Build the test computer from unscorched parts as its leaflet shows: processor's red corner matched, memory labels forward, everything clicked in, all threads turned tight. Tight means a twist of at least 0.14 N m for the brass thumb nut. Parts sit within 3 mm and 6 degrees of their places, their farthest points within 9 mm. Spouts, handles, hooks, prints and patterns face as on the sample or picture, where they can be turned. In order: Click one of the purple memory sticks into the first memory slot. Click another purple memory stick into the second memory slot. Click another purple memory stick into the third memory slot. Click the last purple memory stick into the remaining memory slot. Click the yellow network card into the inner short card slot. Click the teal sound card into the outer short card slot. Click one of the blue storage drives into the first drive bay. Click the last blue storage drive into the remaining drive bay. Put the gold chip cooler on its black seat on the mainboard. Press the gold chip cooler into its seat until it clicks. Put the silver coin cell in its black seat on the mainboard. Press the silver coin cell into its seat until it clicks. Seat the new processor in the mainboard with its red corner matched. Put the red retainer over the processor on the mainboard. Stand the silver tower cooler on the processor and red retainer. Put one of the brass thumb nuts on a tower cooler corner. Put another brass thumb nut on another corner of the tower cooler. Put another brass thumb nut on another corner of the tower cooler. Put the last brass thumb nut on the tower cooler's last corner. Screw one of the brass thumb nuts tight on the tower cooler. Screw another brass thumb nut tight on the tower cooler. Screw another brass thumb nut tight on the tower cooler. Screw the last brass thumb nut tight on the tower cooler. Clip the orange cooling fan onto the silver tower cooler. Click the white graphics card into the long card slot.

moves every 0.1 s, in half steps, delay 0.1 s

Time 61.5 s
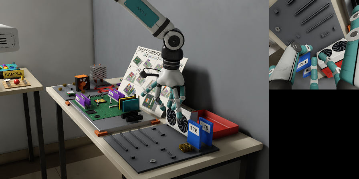C517 R531604524496600506587501550026t500480646i612463629m512517647r488517647l387463629e451482520

hold
R497498501498500499500
hold
R497498501
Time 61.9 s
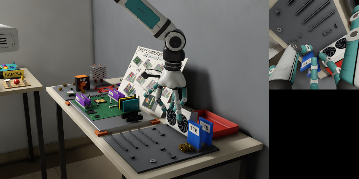C517 R532604523497600506588500548026t500480646i612463629m512517647r488517647l387463629e451482520

B501499500
B505491500
B511478500
B518466500
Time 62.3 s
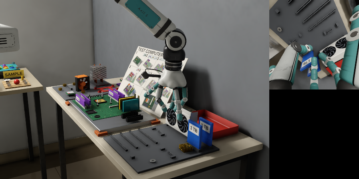C517 R533604522497600505588500548026t500479646i612463629m512517647r488517647l387463629e455482518

B522459500
B521460500
B516470501
B508484501
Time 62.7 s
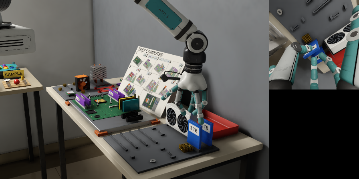C517 R553605514496600506588501548026t500480646i612463629m512517647r488517647l387463629e472482510

hold
hold
hold
hold
